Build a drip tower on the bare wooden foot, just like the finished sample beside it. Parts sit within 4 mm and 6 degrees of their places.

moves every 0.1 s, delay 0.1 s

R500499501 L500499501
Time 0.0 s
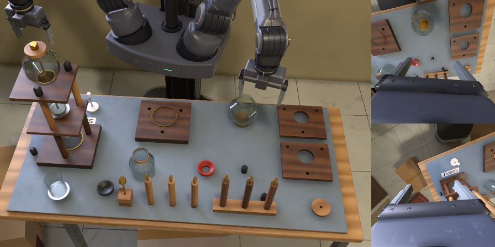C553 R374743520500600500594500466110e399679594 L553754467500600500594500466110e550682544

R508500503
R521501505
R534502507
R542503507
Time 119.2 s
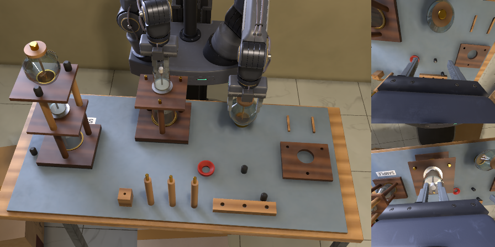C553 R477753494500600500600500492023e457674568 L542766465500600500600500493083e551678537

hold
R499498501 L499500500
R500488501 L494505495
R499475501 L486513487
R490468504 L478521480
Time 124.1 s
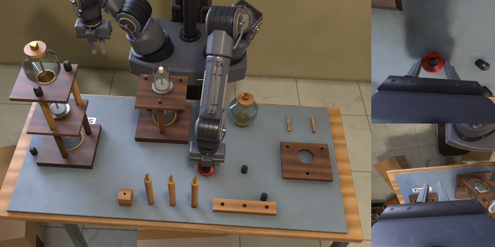C553 R421766529500600500600500493023e379717594 L514817442500600500600500493056e525709501

L501491501500500501490
L501481501e499491508
L500468502
L499460504
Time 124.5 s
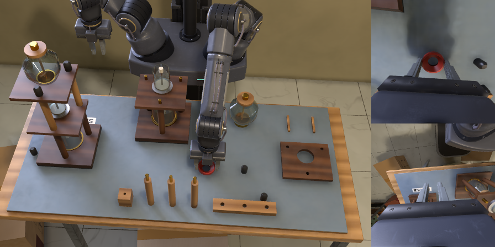C553 R421766529500600500600500493023e379717594 L514812442499600500600501493056e525705504

L498453508
L496450513
L493449518
L492451521
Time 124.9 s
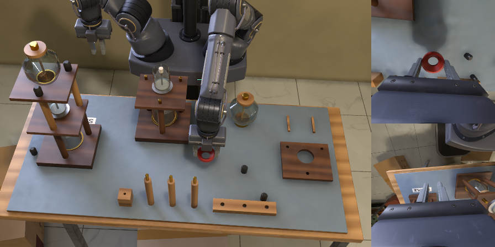C553 R421766529500600500600500493023e379717594 L513796445499600500600501493056e527697511

L491453524
L489454527
L487456529
L485458530
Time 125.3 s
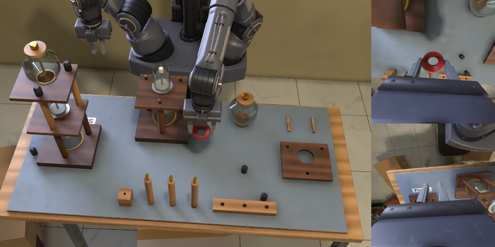C553 R421766529500600500600500493023e379717594 L508774455499600500600501493056e531685527

L484459530
L483460531e503488528
L480460532
L478463533
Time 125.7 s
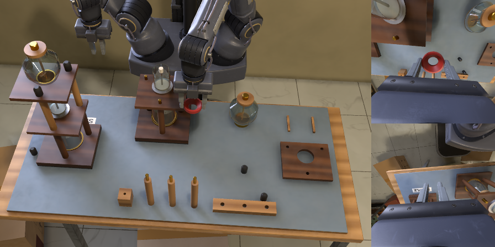C553 R421766529500600500600500493023e379717594 L500757468500600500600500493056e533680539

L475466533
L473470534
L471477534
L471486533
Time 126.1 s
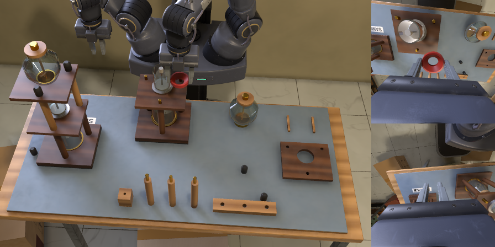C553 R421766529500600500600500493023e379717594 L491745479500600500600500493056e533678545

L476497529
L480504525
L486509519
L491511513
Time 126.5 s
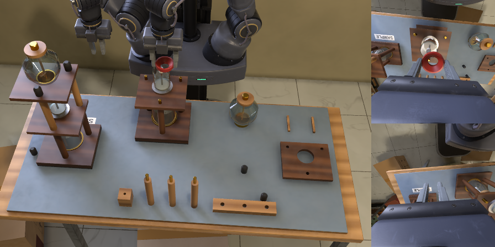C553 R421766529500600500600500493023e379717594 L479743492500600500600500493056e531677551

L497510507
L500507503
L501504501
hold
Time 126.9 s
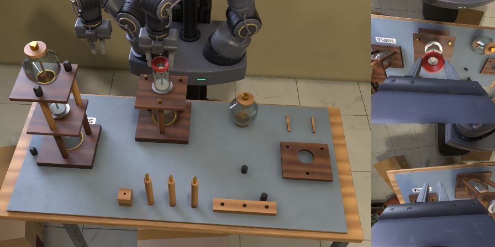C553 R421766529500600500600500493023e379717594 L477747494500600500600500493056e530677551

hold
hold
L502502501
L502505502
L502506502
